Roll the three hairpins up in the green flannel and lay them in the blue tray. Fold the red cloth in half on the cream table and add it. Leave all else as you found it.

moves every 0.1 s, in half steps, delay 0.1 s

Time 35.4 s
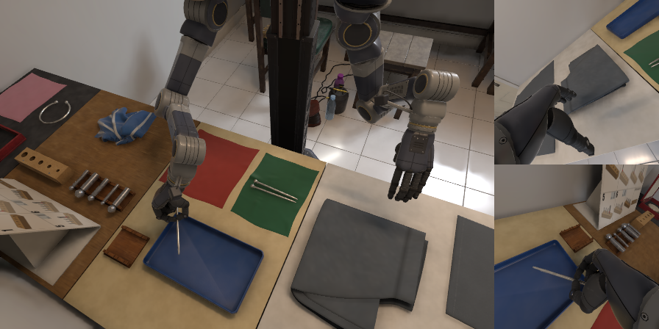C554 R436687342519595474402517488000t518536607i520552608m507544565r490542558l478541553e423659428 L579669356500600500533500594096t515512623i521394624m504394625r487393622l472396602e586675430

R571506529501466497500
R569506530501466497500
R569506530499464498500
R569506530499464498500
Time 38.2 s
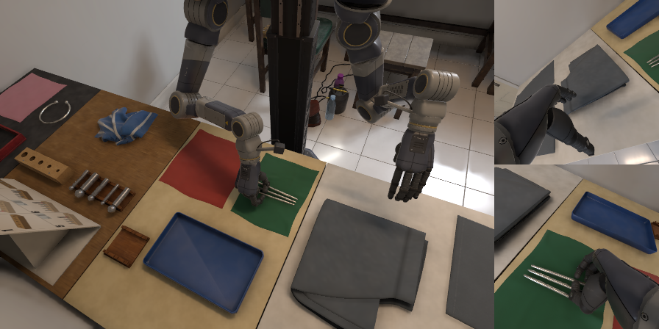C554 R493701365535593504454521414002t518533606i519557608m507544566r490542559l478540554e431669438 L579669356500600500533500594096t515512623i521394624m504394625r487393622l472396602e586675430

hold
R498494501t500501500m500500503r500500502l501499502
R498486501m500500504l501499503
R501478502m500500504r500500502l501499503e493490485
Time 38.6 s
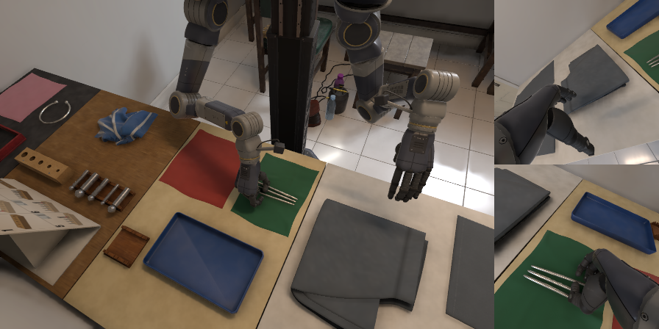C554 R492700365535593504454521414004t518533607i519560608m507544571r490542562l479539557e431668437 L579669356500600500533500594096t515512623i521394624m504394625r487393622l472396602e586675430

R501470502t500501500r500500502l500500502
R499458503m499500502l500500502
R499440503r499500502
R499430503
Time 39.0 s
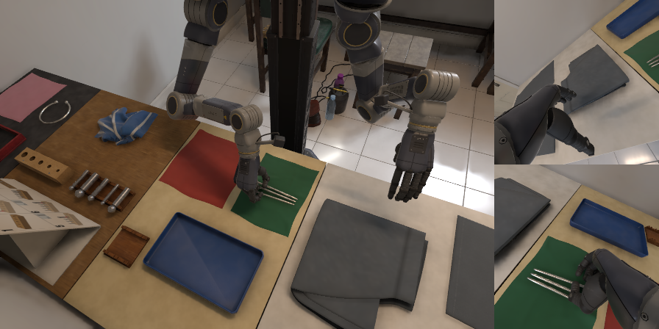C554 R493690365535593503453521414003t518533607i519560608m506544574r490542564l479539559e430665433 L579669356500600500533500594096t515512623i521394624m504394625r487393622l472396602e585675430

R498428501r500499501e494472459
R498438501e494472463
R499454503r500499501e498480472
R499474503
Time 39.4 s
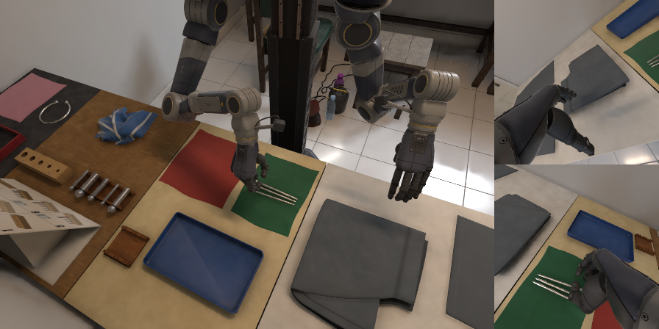C554 R492677365535593503453521414003t518534607i519560608m506544574r490541566l479539560e429660425 L579669356500600500533500594096t515512623i521394624m504394625r487393622l472396602e586675430

R499490503
R501498502
hold
hold
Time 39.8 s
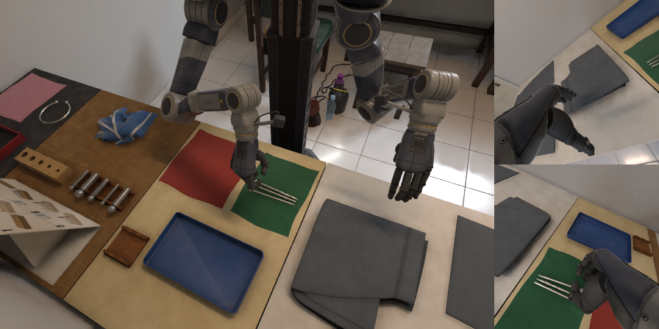C554 R493676365535593504454521414003t518534607i519560608m506544574r490540566l479539560e429660424 L579669356500600500533500594096t515512623i521394624m504394625r487393622l472396602e586675430

Rt500499501i499502502m500500501
Rt500491510i498512512m500499512r500500504l501499501
Rt501478517i499528517m499514535r499503529l501498516
Rt498462514i503538511m498545546r498531552l499512540
Rt498466506i504529502m499554534r496556547l493544545
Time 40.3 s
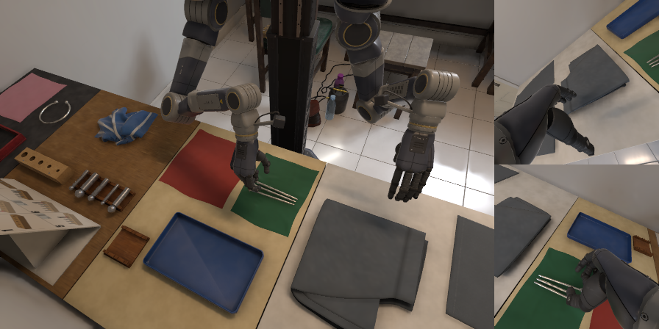C554 R493676365535593504454521414050t518510624i518590626m505559612r489545600l480537581e429660424 L579669356500600500533500594096t515512623i521394624m504394625r487393622l472396602e586675430

Rt498478500m499544514r499554524l492564523
Rt499491498i502506499m500523501r500536503l495546502
Rm500511500r501517498l499523493
Rr500508498l500509496
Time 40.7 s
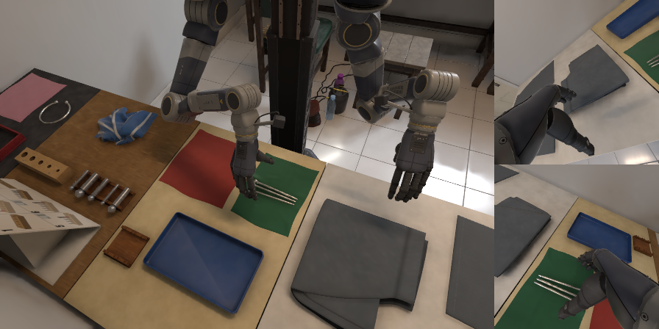C554 R493676365535593504454521414096t516488623i521607624m504605625r488604623l472600605e429660424 L579669356500600500533500594096t515512623i521394624m504394625r487393622l472396602e586675430

Ri500499500 B499501500
B494504498
B485510495
B474517492
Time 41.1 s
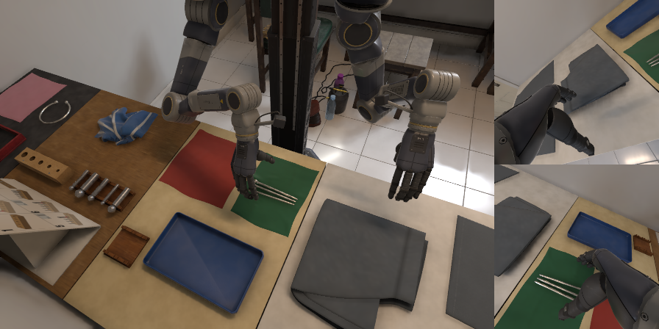C554 R494676366536593504453521414096t515488623i521605624m504607626r488607622l472603603e431660427 L580669357500600501534499594096t515512623i521394624m504394625r487393622l472396602e588675431

B465523490
B457527487
B452531485
B449534484
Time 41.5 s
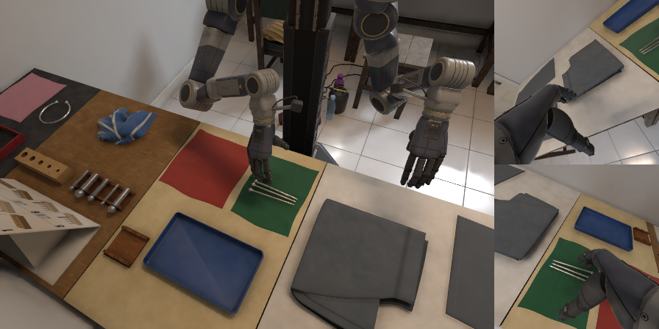C554 R508676381536593502450521416096t515488623i521606624m504607626r488607622l472603603e447660443 L594669369500600500537500593096t515512623i521394624m504394625r487393622l472396602e604675442

B448535484
B448534484
B451532485
B456529486
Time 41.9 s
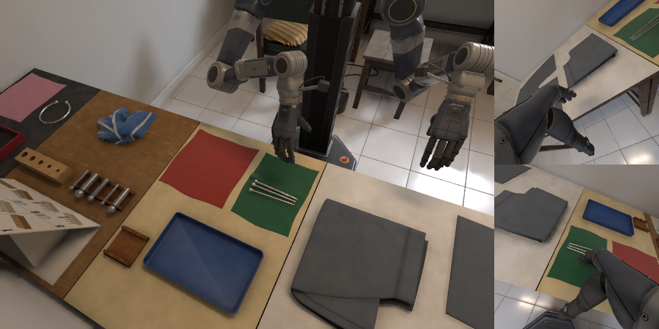C554 R526676398535594500446521419096t515488623i521606624m504607626r488607622l472603603e468660463 L611669382500600500542500591096t515512623i521394624m504394625r487393622l472396602e624675454

B462524488
B470519491
B480513494
B490507497
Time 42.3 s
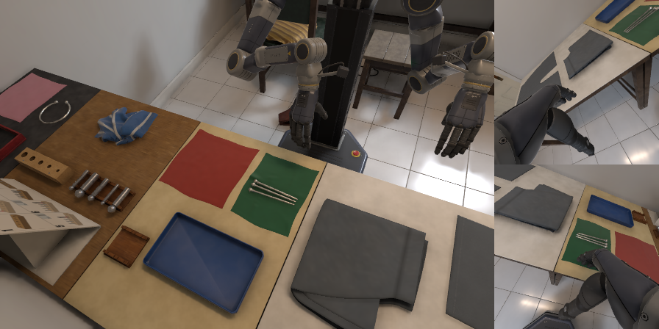C554 R537676408535594499443520420096t515488623i521606624m504607626r488607622l472603603e481660475 L621669389500600500544500590096t515512623i521394624m504394625r487393622l472396602e637675460

hold
hold
hold
hold
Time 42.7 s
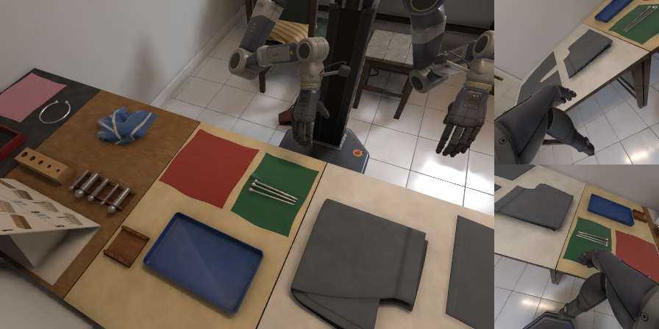C554 R536676407536593499443521420096t515488623i521606624m504607626r488607622l472603603e481660475 L621669389500600500545500590096t515512623i521394624m504394625r487393622l472396602e637675461

hold
hold
hold
hold
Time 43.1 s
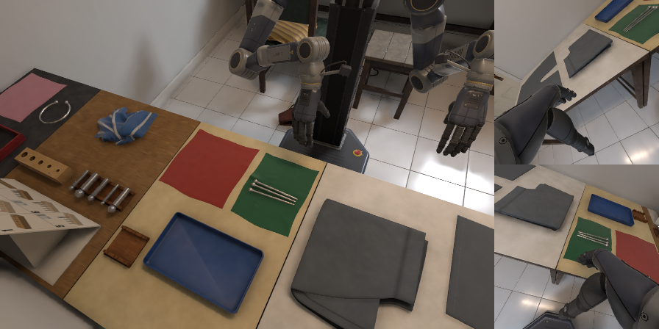C554 R537676408535593499443521420096t515488623i521606624m504607626r488607622l472603603e481660475 L622669389500600500544500590096t515512623i521394624m504394625r487393622l472396602e637675461

hold
hold
hold
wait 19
Le508496502
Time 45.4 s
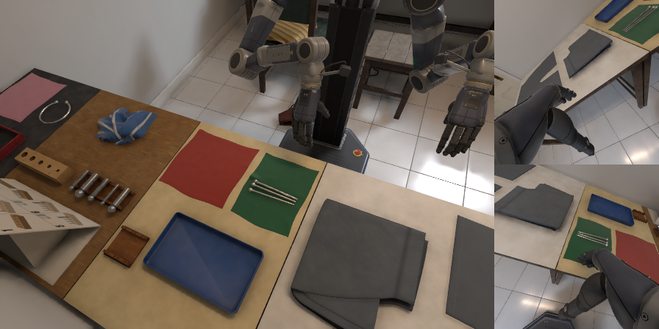C554 R537676408536593499443521420096t515488623i521606624m504607626r488607622l472603603e481660475 L621669389500600500544500590096t515512623i521394624m504394625r487393622l472396602e637675461

Le524490509
Le534486514
Le538482516
Le537482515
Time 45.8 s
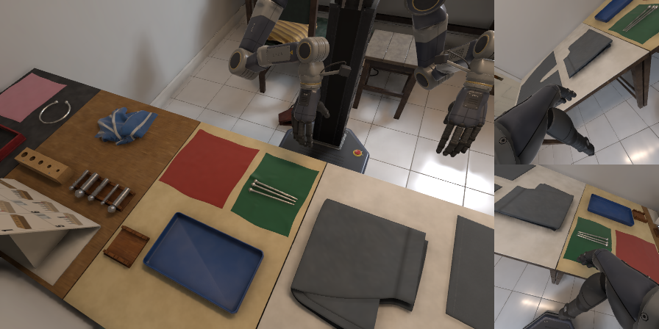C554 R537676408536593499443521420096t515488623i521606624m504607626r488607622l472603603e481660475 L621669389500600500544500590096t515512623i521394624m504394625r487393622l472396602e644672464

hold
hold
hold
hold
Re484484493
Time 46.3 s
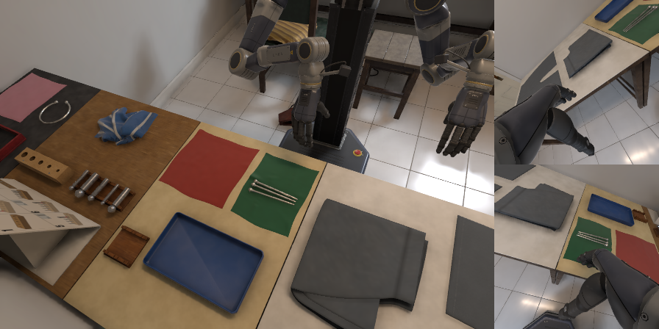C554 R537676408536593499443521420096t515488623i521606624m504607626r488607622l472603603e481660475 L621669389500600500544500590096t515512623i521394624m504394625r487393622l472396602e646671465

Re464462484
Re454448479
R499498503e456444478
Re460440478
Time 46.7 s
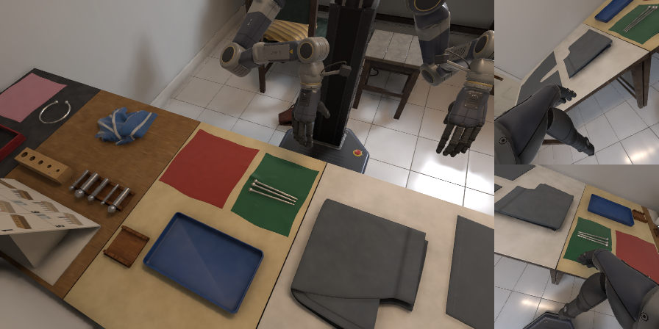C554 R537676408535594499443521420096t515488623i521606624m504607626r488607622l472603603e473650471 L621669389500600500544500590096t515512623i521394624m504394625r487393622l472396602e646671465

Re463434478
Re467432481
Re477448486
hold
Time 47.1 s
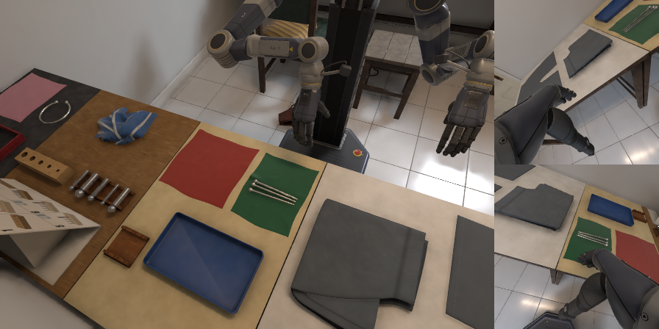C554 R537676408535593499443521420096t515488623i521606624m504607626r488607622l472603603e466636467 L621669389500600500544500590096t515512623i521394624m504394625r487393622l472396602e646671465

hold
hold
R491500494498498501500t500511502i500489502m500494500r500494500l500495503 L486500497t500495501i500505501m500506500r500506500l500504502
R483502487499496503500t500517502i500483502m500487500r500488500l500490505 L468502489500502500500t500489501i500512501m500512500r500512500l500509505e483510476
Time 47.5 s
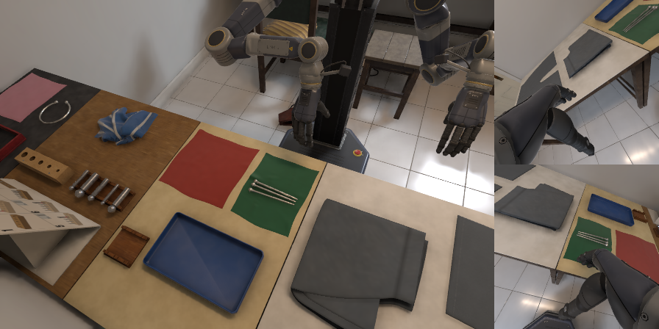C554 R536676407535594499444520420096t515490623i521602625m504605626r488605622l472602604e466636467 L620669388500600500544500590096t515511623i521396625m504395625r487395622l472397603e646671464

R474502481499496503500t500516501i500486501r500489500l500490505 L444506478501506502500t500488501i500514501m500512500r500512500l500507504e467516462
R467504473498494504500t500511500i500490500m500489500r500489500l500489503 L427510470501506502500t500487500i500511500m500512500r500512500l501506503e474508457
R462506469496492505500t499511500i500490500m500489500r500489500l501489502 L415512466499506503500t500488500i500511500m500512500r500512500l501510503e491498456
R460506466496492505500t499513500i500490500m500489500r500489500l500487501 L410510464499506503500t500488500i500511500m500512500r500512500l500511502
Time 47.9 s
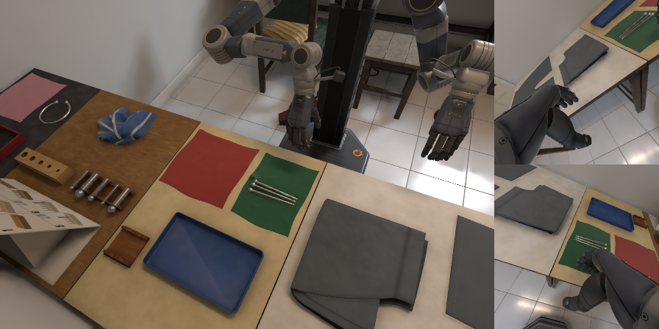C554 R530677401532595499447518417063t515509625i521584626m504589626r488589622l472586609e463635469 L605671382498600501548500588066t515494624i521413626m504412625r488412622l473408608e642672455

R454504460496492505500t500511500i500489500m500488500r500488500l500488500e486486508 L409510463499506503500t500488500i500511500m500512500r500512500l500511501
R451504455495490508500t500509500i500489500m500488500r500488500l500490500 L406512462499508503500t500489500i500512500m500512500r500512500l500512500
R449506456495490508500t500507500i500493500m500488500r500488500l500497500 L406512462499508503500t500491500i500507500m500511500r500510500l500512500
R449508456497490507500t500503500i500496500m500494500r500495500l500497500 L406512462499506503500t500493500i500506500m500505500r500505500l500505500
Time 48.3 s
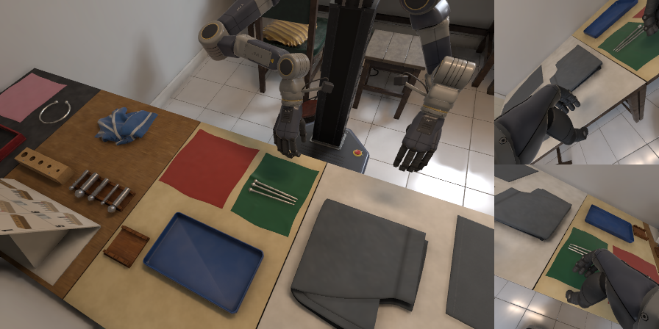C554 R519679391528596499452513413036t515522625i521571626m504574626r488574622l472573610e461632470 L585674373497600502553500585038t515480625i521427626m504428625r488427622l472425609e641669441

R449506456497490507500t500500499i500498499m500499499r500496500e494490501 L406512462499506503500t500497500m500503500r500503500l500503500
R449506456494490506500t501505499i500496499m500498499e494488499 L408512461499508503500t500501500m500501500
R449506456494490506500t500502500i500499500m500498500e496490498 L408510461499508503500t500494499i500505499m500503499l500502500
R449506456495490508500i500501500e501492494 L409510463498506504500t500498500i500501500m500501500
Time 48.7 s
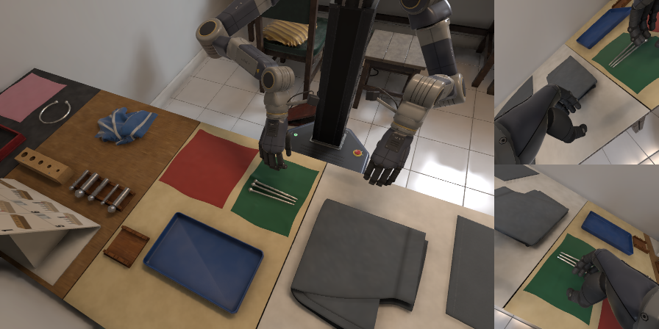C554 R507681381523597499459509409028t515525624i521568625m504570625r488570622l472572609e459630470 L564677364496600503558500582031t515477624i521431625m504431625r488430622l472428609e635664426

R449504456495490508500e504490491 L408512461499506506500
R450506458495490508500 L408512461500506504500i500498500m500499500
R450508458495490508500 L408510461499506503500
R451506455496492505500 L409510460499508503500
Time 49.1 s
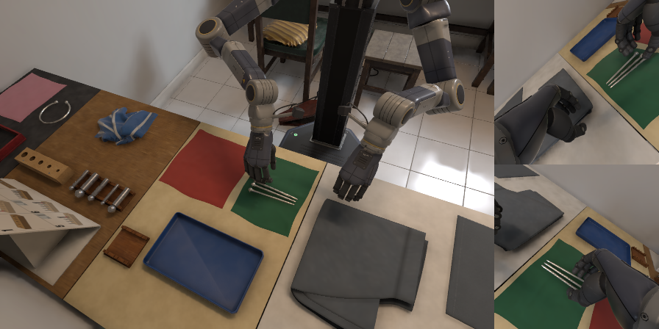C554 R496682371518598498466504406030t515525624i521569625m504570625r488570622l472572609e460628468 L543680356494600504562501579029t515475624i521431625m504431625r488430622l472428609e623657414

R449506456496492505500 L409512460499508503500e439462455
R452506457495490508500 L409512460500506504500e434458458
R454506460495490508500 L409510460499506506500
R458504463497492507500 L412510460498506504500
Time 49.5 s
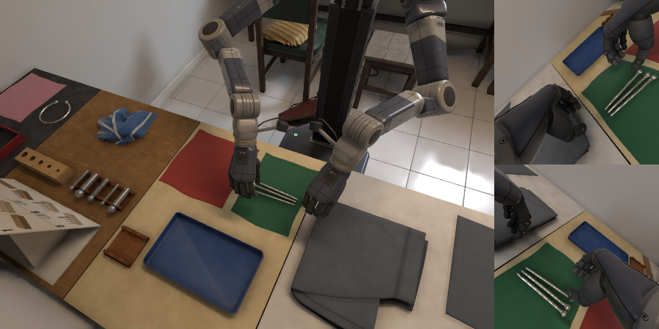C554 R485684361513599497473500404030t515525624i521569625m504570625r488570622l472572609e464628464 L522683347492600505566501575030t515475625i521431625m504431625r488430622l472428609e608649405

R461504468496494505500 L417510462499506503500
R470504474496494505500 L425508466499506503500
R476502480498494504500 L444506474
R482500486498496504500 L463504483499502503500
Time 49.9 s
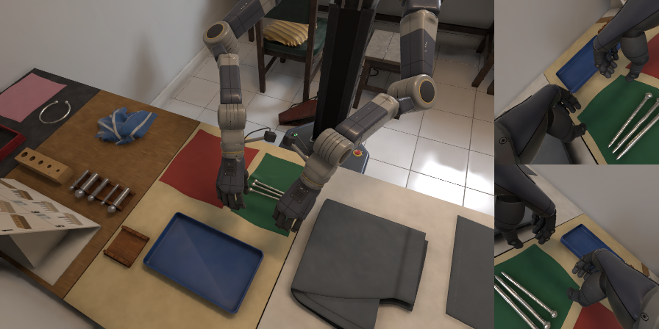C554 R477686354511599496478498403030t515525624i521569625m504570625r488570622l472572609e468628460 L505685340492599505569502572030t515475625i521431625m504431625r488430622l472428609e590639403

R491498494 L486500492
L499498498
hold
hold
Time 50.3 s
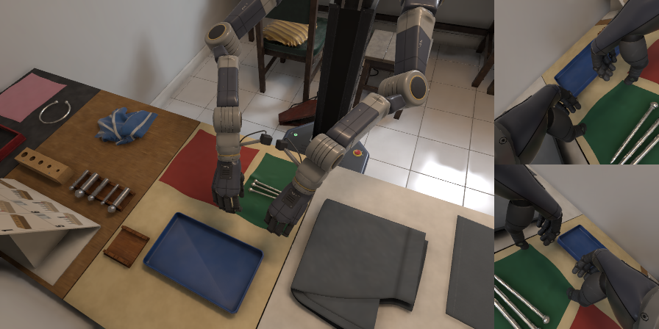C554 R476685353510599495478497402030t515525624i521569625m504570625r488570622l472572609e469628460 L502686338491599505570503572030t515475625i521431625m504431625r488430622l472428609e587638403

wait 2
R504498502 L504498502
L505496504
R504498502
hold
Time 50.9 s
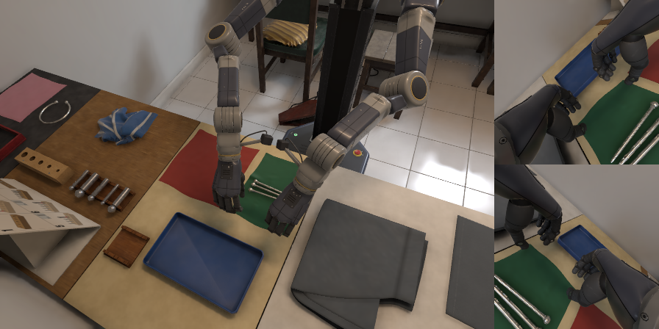C554 R476686353510599495478497402030t515525624i521569625m504570625r488570622l472572609e469628459 L503685338491599505570503572030t515475625i521431625m504431625r488430622l472428609e588638403

hold
hold
R502510503e505498497 L501510502
R500522504 L501522502
R499532506 L499534503
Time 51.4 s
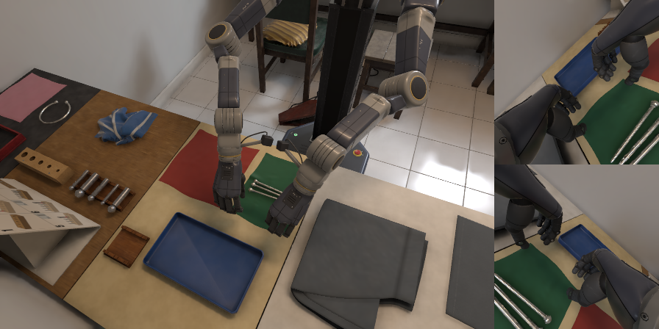C554 R476688353510599495478497402030t515525624i521569625m504570625r488570622l472572609e469628459 L503688338491599505570503572030t515475625i521431625m504431625r488430622l472428609e587638403

R499540506 L499540503
R500534504500500500500 L499534503
R500524504 L500524504
R502516503500500500500 L502518503500502500500
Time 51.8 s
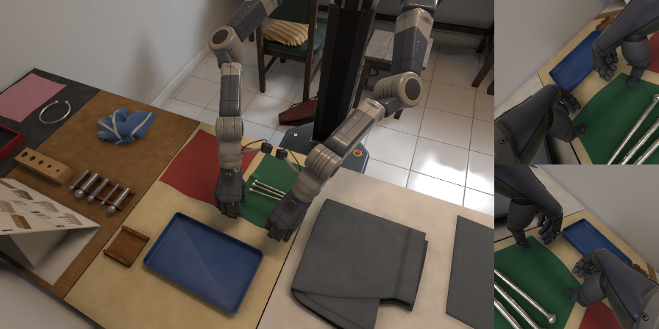C554 R475696353510599495478497402030t515525624i521569625m504570625r488570622l472572609e471632459 L502696338491599505570503572030t515475625i521431625m504431625r488430622l472428609e585640405

R502514503502500499500t500504500i500497500m500495500r500495500l500496500 L502514503t500495500i500504500m500503500r500504500l500504500
R504508507500500500500t500505500i500496500l500495500 L504506507m500504500r500505500l500505500
R506506510t500505500i500496500m500495500r500494500l500495500 L506506510t500494500i500505500m500504500r500505500l500505500
R505506511t500505500i500496500m500495500r500494500l500494500 L506506510498498501500t500495500i500505500m500504500r500505500l500505500
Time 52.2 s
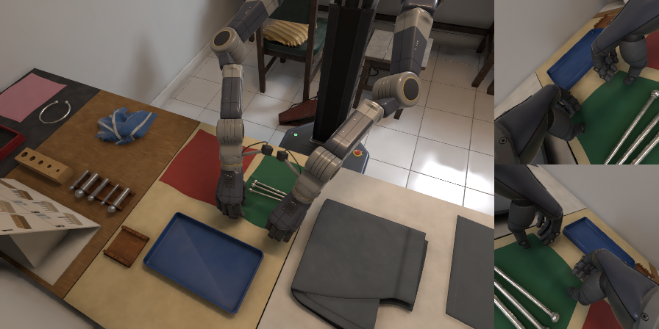C554 R476697354510599495478497402021t515529624i521566625m504565625r488564622l472567609e471632459 L503697339491599505570503571021t515471624i521435625m504434625r488435622l472433609e585641405

R504506510500500500500t500504500i500496500m500495500r500494500l500494500 L505506509t500496500i500505500m500504500r500505500l500505500
R504506510t501504500i500496500m500495500r500494500l500494500 L505506509500500500500t501496500i500505500m500504500r500505500l500505500
R504506510t501504500i500496500m500495500r500494500l501494500 L505506509t501496500i500505500m500504500r500505500l500505500
R504506510t501504500i500496500m500495500r500494500l501494500 L505506509t501496500i500505500m500504500r500505500l500505500
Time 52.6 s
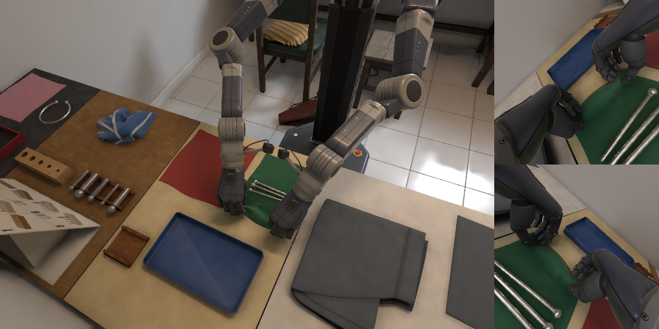C554 R477697355510599494478497402011t515534624i521561625m504559625r488557622l472559610e470633461 L503697340490599505570504571010t514465624i521441625m504439625r488441622l472439609e588643406

R505506511t500504500i500496500m500495500r500494500l500494500 L505506509t501496500i500505500m500504500r500505500l501505500
R505506511500500500500t500504500i500495500m500495500r500494499l500494500 L505506509498500501500t501496500i500505500m500504500r500505500l501506500
R505506511498500501500t500504500i500495500m500496500r500494499l500494500 L505506509t501496501i500506500m500504501r500506500l500506500
Rt500504500i500495500m500496500 L505504509t500496500i500506499m500504500r500506500l500505500
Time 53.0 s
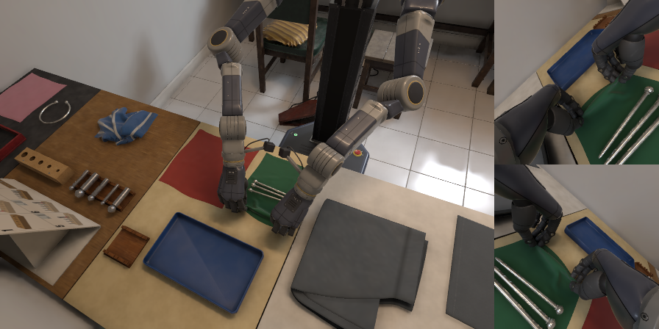C554 R477697356509599493479495402000t515540624i521555625m504553625r488549621l472551610e468634463 L504697341489599504570505571000t515460624i521447626m504445625r487448622l472447609e590644406

R503504505t500504501i500495500m500496501r500498500 Lt500495500i500506498m500505500r500505500l500504500
Rt500505500i500494499m500496500 L502504503t500494500m500505500
R503502505500502500500t500506499i500493498m500495499 L504502502500498500500m500505500
R501498506496502500500t501509497i499494498m500497499 L505498504498498504500t501497499m500506500
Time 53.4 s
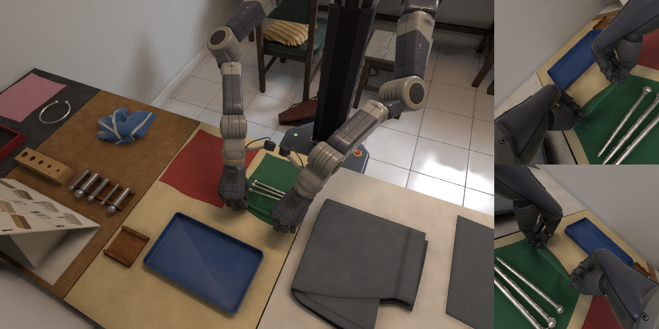C554 R477697357509599493478495403000t515540626i522553626m504551626r488547621l472549610e468634463 L504697342489599503570505572000t514459626i521451625m504448626r487453622l472451609e590645406

R503492508491500501500t502520492i498488496m501494497 L506492506494500506500t502485495i499506498m500505498e522510501
R504486510489502502500t503530486i498483493m501492495e483498515 L507488507493500507500t503474490i498512496m501507496e526512500
R504482510489502502500t504532485i498482492m501491495 L505482509491498508500t504465485i498517493m501509495
R503480508489500502500t503532485m500490495 L505482509492498510500m501510495
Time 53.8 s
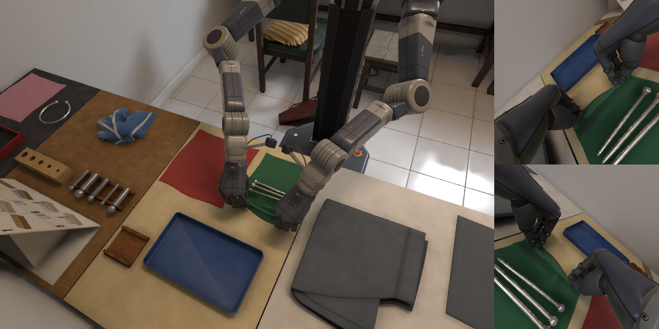C554 R478695357507599486477488403000t515543625i526550626m504551626r488547621l472549610e464634467 L505695342484599498569512572000t513457625i520451625m504449626r487453622l472451609e596648407

R504484507489500502500t503527488i494486494m500491496 L504484507494500509500t505467485
R503492505t503518493i497489495m501493497 L503490505496500505500
Rt503514495i497490496m502494497
hold
